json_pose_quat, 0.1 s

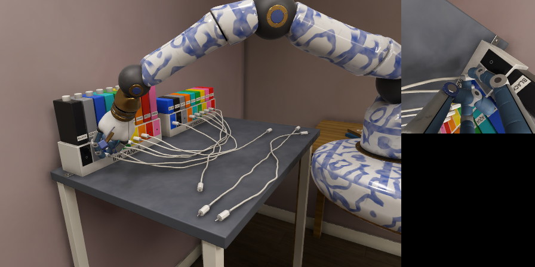R 697 352 60, 58 0 -81, 81 0 58, 19, tips 0 29 101, 11 2 148, -12 4 148. Base. Camera 36 803 352, 57 -76 -31, -81 -59 -4
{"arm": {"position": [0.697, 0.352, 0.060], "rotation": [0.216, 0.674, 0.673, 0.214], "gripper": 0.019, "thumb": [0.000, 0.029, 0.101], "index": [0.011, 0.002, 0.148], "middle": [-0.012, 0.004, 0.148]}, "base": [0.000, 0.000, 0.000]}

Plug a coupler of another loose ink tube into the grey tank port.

{"arm": {"position": [0.699, 0.353, 0.060], "rotation": [0.218, 0.680, 0.667, 0.212], "gripper": 0.004, "thumb": [0.000, 0.028, 0.101], "index": [0.000, 0.000, 0.143], "middle": [-0.001, 0.002, 0.144]}}
